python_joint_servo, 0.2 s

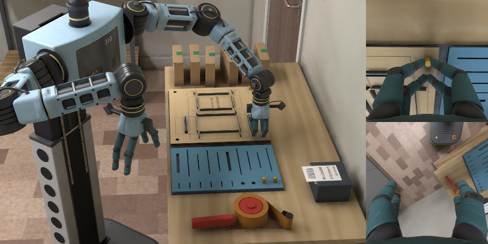R joints 118 60 -102 109 -73 98 138, 437 -254 1168, 0 0 -100, 0 100 0, 112, tips 19 -66 131, 19 66 131, -19 66 131, -19 -66 131. L joints 72 60 -104 74 -91 59 -40, 484 415 838, 0 0 -100, 56 -83 0, 7, tips 19 13 130, 19 -10 130, -19 -5 131, -19 6 131. Torso joints 783. Base. Camera 1151 -1137 2056, -44 69 -57, 85 53 -2
right.servo_j([2.056, 1.053, -1.774, 1.898, -1.275, 1.704, 2.411])
right.gripper.move(0.112)
right.move_thumb(0.019, -0.066, 0.131)
right.move_index(0.019, 0.066, 0.131)
right.move_middle(-0.019, 0.066, 0.131)
right.move_ring(-0.019, -0.066, 0.131)
left.servo_j([1.258, 1.039, -1.812, 1.289, -1.590, 1.034, -0.697])
left.gripper.move(0.007)
left.move_thumb(0.019, 0.013, 0.130)
left.move_index(0.019, -0.010, 0.130)
left.move_middle(-0.019, -0.005, 0.131)
left.move_ring(-0.019, 0.006, 0.131)
torso.move(0.783)
base.move(0.000, 0.000, 0.000)

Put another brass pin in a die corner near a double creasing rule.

left.servo_j([1.258, 1.039, -1.813, 1.289, -1.591, 1.033, -0.697])
left.gripper.move(0.000)
left.move_thumb(0.019, 0.005, 0.127)
left.move_index(0.019, 0.002, 0.125)
left.move_middle(-0.019, 0.011, 0.123)
left.move_ring(-0.019, -0.009, 0.124)
